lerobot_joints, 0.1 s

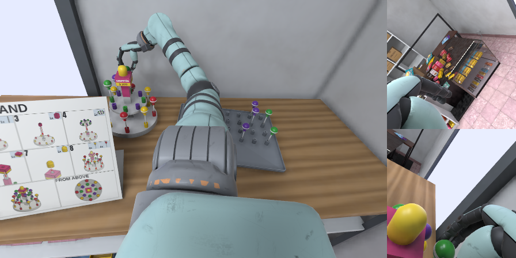R joints -5 69 52 64 109 -92 1, 325 -738 206, 21 12 -97, 95 -27 17, 21, tips 12 23 104, 20 56 106, 5 57 105. L joints 106 93 -55 112 135 -113 84, 416 291 456, 1 0 -100, -100 0 -1, 81, tips 13 10 103, 18 -89 104, 3 -90 105. Torso joints 281. Base. Head -85 44. Camera 44 -84 564, 1 -72 -69, -99 -9 9
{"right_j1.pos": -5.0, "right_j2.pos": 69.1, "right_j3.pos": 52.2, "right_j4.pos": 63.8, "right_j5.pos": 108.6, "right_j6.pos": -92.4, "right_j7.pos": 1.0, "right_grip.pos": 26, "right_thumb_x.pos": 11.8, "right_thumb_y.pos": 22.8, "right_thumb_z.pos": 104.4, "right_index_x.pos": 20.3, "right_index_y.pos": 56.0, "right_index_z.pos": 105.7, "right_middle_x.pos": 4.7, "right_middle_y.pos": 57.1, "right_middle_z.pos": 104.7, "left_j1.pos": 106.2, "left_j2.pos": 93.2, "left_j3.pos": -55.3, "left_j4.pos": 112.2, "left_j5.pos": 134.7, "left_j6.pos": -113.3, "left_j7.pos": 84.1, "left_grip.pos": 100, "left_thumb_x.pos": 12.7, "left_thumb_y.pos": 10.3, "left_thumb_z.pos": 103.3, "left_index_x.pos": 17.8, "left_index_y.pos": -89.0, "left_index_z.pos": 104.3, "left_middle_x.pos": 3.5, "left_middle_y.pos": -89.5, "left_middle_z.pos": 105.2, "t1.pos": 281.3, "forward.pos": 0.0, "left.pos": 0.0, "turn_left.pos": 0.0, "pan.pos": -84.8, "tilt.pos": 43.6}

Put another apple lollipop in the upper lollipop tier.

{"right_j1.pos": -4.3, "right_j2.pos": 69.1, "right_j3.pos": 51.5, "right_j4.pos": 63.1, "right_j5.pos": 108.3, "right_j6.pos": -92.0, "right_j7.pos": 0.5, "right_grip.pos": 7, "right_thumb_x.pos": 12.1, "right_thumb_y.pos": 29.3, "right_thumb_z.pos": 103.1, "right_index_x.pos": 19.6, "right_index_y.pos": 52.3, "right_index_z.pos": 104.7, "right_middle_x.pos": 4.7, "right_middle_y.pos": 53.3, "right_middle_z.pos": 103.3, "left_j1.pos": 106.2, "left_j2.pos": 93.2, "left_j3.pos": -55.3, "left_j4.pos": 112.2, "left_j5.pos": 134.7, "left_j6.pos": -113.3, "left_j7.pos": 84.1, "left_grip.pos": 100, "left_thumb_x.pos": 12.7, "left_thumb_y.pos": 10.3, "left_thumb_z.pos": 103.3, "left_index_x.pos": 17.8, "left_index_y.pos": -89.0, "left_index_z.pos": 104.3, "left_middle_x.pos": 3.5, "left_middle_y.pos": -89.5, "left_middle_z.pos": 105.2, "t1.pos": 281.3, "forward.pos": 0.0, "left.pos": 0.1, "turn_left.pos": 0.0, "pan.pos": -84.8, "tilt.pos": 43.6}
